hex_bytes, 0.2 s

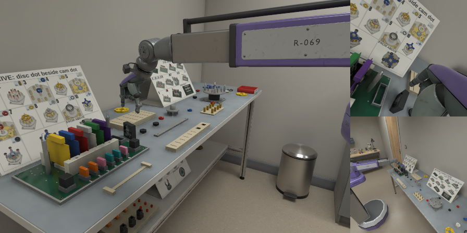R -157 246 841, 0 100 -1, -69 0 72, 48, tips 15 2 122, 15 93 121, 7 37 87, -8 31 79, -18 32 70. Base. Camera 394, 1 32 95, 100 -2 0

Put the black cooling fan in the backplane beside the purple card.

70598E86C8037FD84E7B4800800800800800800800800800800800800800800800800800800
